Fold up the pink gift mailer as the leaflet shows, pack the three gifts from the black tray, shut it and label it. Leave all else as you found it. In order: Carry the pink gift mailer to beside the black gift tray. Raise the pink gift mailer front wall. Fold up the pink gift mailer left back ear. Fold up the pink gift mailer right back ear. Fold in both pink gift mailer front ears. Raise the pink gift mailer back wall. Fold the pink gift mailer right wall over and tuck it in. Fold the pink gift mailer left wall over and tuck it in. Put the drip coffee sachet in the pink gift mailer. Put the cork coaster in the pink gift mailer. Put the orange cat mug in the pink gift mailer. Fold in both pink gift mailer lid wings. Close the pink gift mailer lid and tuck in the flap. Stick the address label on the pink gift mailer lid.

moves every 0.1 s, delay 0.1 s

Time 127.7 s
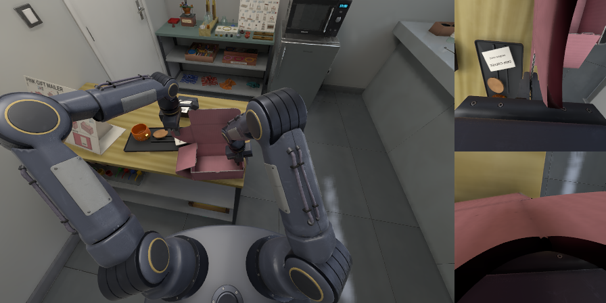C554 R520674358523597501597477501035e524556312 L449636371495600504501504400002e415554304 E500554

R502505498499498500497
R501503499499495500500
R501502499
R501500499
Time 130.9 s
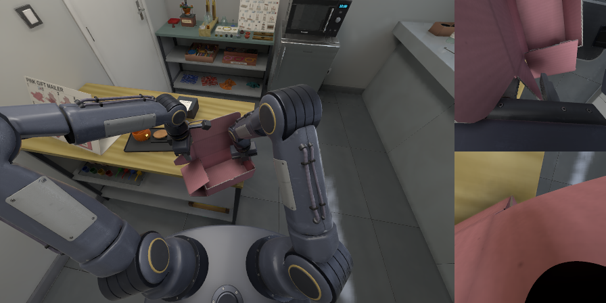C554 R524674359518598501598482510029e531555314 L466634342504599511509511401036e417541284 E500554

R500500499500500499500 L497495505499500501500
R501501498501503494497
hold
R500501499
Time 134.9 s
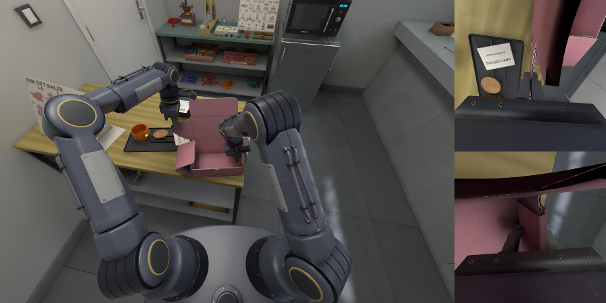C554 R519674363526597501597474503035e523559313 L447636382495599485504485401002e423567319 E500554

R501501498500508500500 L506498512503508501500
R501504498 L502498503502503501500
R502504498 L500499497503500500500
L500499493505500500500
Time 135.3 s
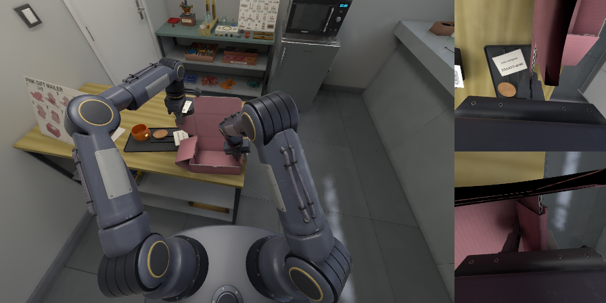C554 R519675363526597499596474494035e522560314 L449636387494599489494488401002e424567320 E500554

L500498490506500500500
L500499488506500500500
R502505499 L500499488506500500500
R502508498 L501499490505501500500
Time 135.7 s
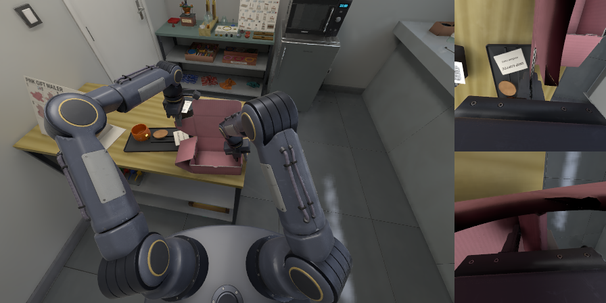C554 R519675363526597499596474494035e522560313 L448636383494600499496499400002e419561313 E500554

L501500492502501500500
R502508498 L501501494501500500500
L502501495501500500500
R503508498 L502501495501501501500
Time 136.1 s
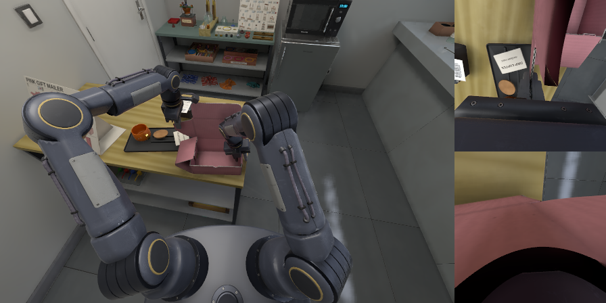C554 R519675363526597499596474494035e522560314 L448636381495600503495503400002e418559311 E500554

hold
L502501497
hold
hold
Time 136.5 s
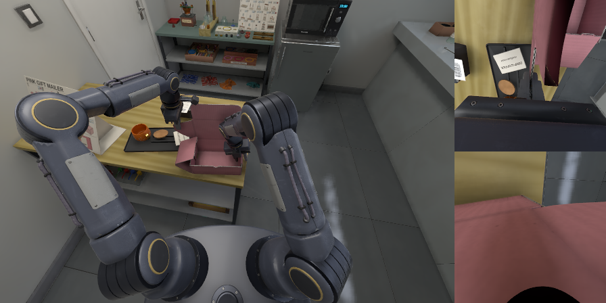C554 R519675363526597499596474494035e522560314 L448636380495600504495504400002e417558310 E500554

R502506499500498501497
R501504499500496501500
R501503499500496501500
R501501499500497501500 L502500499500500501500
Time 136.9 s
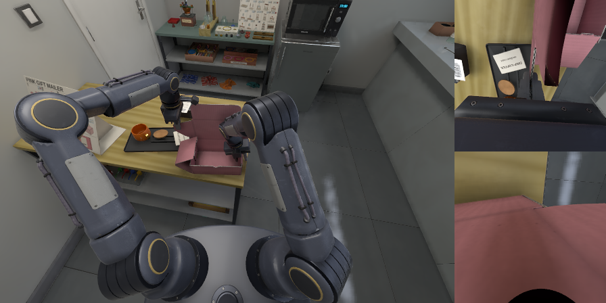C554 R519675363525597500597475496034e523560314 L448636380495600504495504400002e417558310 E500554

R500500499500498501497
R499499499
R499499500501498501497
hold
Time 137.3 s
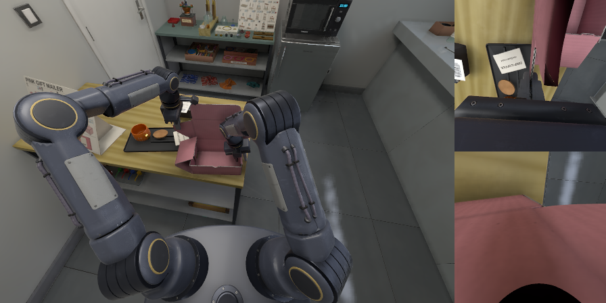C554 R519674363524597500597476498030e523559314 L448636380495600504495504400002e417558309 E500554

R499499500501499500497 L503500498
hold
R499499500501499500497
hold
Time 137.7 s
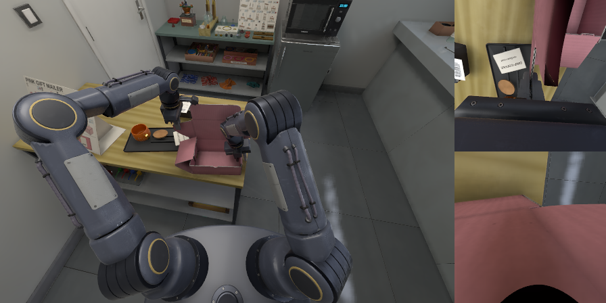C554 R519674363523597500597477497027e524559314 L448636380495600504495504400002e417558309 E500554

R498499500501498499497 L502501499
L500505499500501499500
R499499500501499499497 L499507499500500498500
L499508498
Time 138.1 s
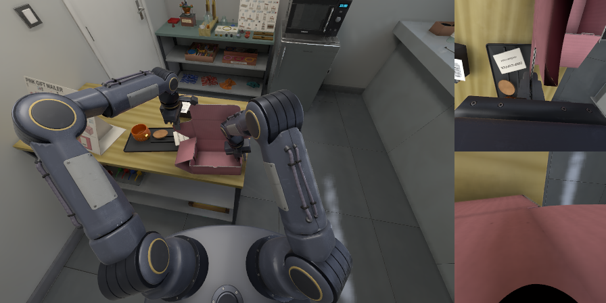C554 R518674363522598500597478498025e524559314 L447637380496600505495505400002e416558309 E500554

R499501499500499498497 L500508498499500499533
hold
R499502499501499498497
L500507499499501499500
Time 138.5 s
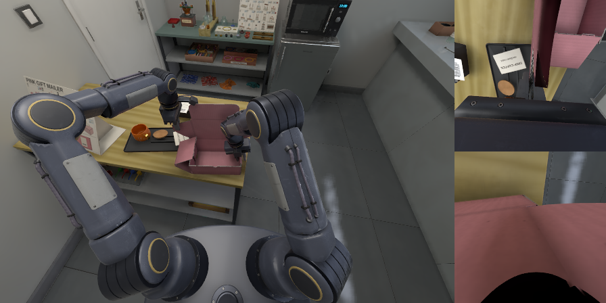C554 R518674363522598500598478498024e524559314 L447638380497600504495504400012e416558309 E500554

hold
hold
L500496498
R501501499 L496484498500500501500
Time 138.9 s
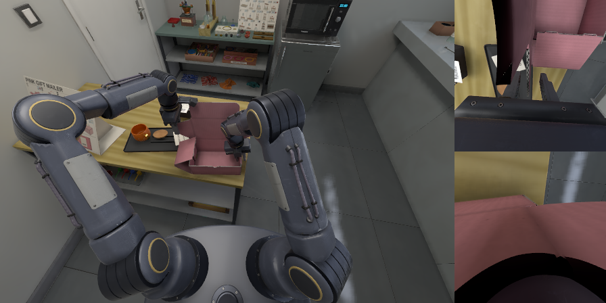C554 R518674363521598500598479498024e525559314 L447639380498600504495504400035e415559309 E500554

L491471497500500502500
L490464496500500502500e499491491
L491466492e498491490
L499480477498498499500e495488482
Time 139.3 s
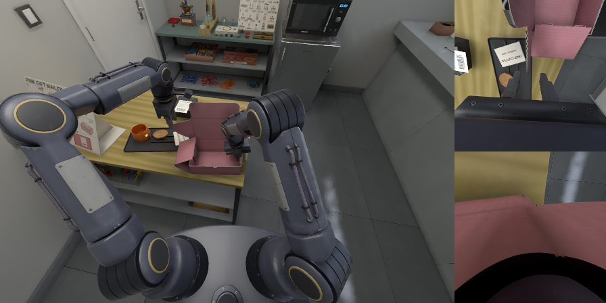C554 R518674363521598500598479498024e525559314 L443627378495600504494504400035e415556306 E500554

L509494459497496496500
L519505456499497495500
L527511460502499495500
L532514464503500496500
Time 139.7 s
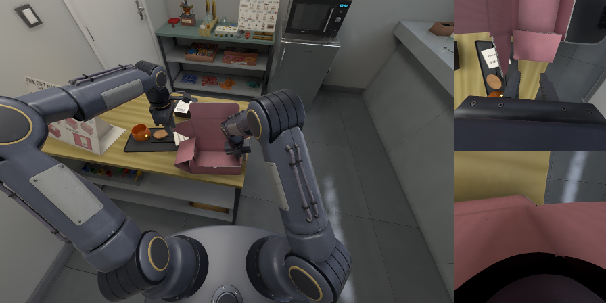C554 R518674363521598500598479498024e525559314 L448625363501600502498502400035e413549295 E500554

L535516466504500496500
L535516467505500496500
R501501499500499497497 L535517467504500496500
L533519470504500496500
